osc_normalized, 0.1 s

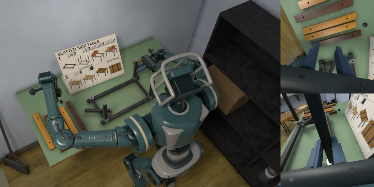R 542 -127 130, 1 98 -21, 100 0 0, 19. L 459 457 274, -1 0 -100, 87 -49 -1, 33. Base. Camera -361 558 1416, 45 -37 -81, -55 -83 7

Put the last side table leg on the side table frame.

[-0.009, -0.002, -0.006, 0.000, 0.000, 0.000, 1.00, 0.000, 0.000, 0.000, 0.000, 0.000, 0.000, 0.40, 0.000, 0.000, 0.000]
